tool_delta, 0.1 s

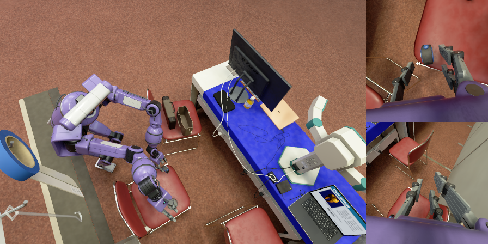R 48 1128 44, 49 76 -42, -65 0 -76, 27. L -22 1676 435, 35 91 -22, -54 0 -84, 72. Camera 2215, 8 89 45, 100 -9 0

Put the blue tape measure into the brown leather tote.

R500500500 L500500503499500501500
